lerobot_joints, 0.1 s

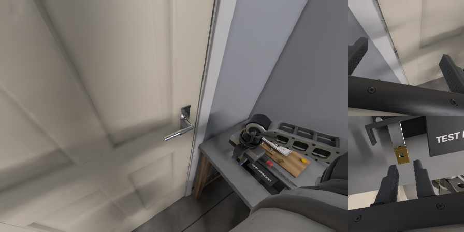R joints -37 64 15 120 -122 81 107, 260 -412 859, 0 -3 -100, -100 -8 0, 24. L joints 97 134 -44 121 -51 79 -29, 222 445 1327, 83 -15 -54, -34 -90 -28, 110. Torso joints 483. Base. Head -26 41. Camera 116 -37 1364, 68 -33 -66, -44 -90 0
{"right_j1.pos": -37.2, "right_j2.pos": 64.3, "right_j3.pos": 15.1, "right_j4.pos": 120.3, "right_j5.pos": -121.9, "right_j6.pos": 80.8, "right_j7.pos": 107.1, "right_grip.pos": 22, "left_j1.pos": 96.5, "left_j2.pos": 133.8, "left_j3.pos": -43.6, "left_j4.pos": 120.8, "left_j5.pos": -50.9, "left_j6.pos": 78.6, "left_j7.pos": -29.0, "left_grip.pos": 100, "t1.pos": 483.3, "forward.pos": 0.0, "left.pos": 0.0, "turn_left.pos": 0.0, "pan.pos": -25.8, "tilt.pos": 41.2}

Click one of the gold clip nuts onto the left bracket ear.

{"right_j1.pos": -37.6, "right_j2.pos": 63.8, "right_j3.pos": 15.9, "right_j4.pos": 119.8, "right_j5.pos": -120.5, "right_j6.pos": 80.4, "right_j7.pos": 106.0, "right_grip.pos": 22, "left_j1.pos": 96.5, "left_j2.pos": 133.8, "left_j3.pos": -43.5, "left_j4.pos": 120.8, "left_j5.pos": -50.9, "left_j6.pos": 78.6, "left_j7.pos": -29.0, "left_grip.pos": 100, "t1.pos": 483.3, "forward.pos": -0.1, "left.pos": 0.0, "turn_left.pos": 0.0, "pan.pos": -25.7, "tilt.pos": 41.2}
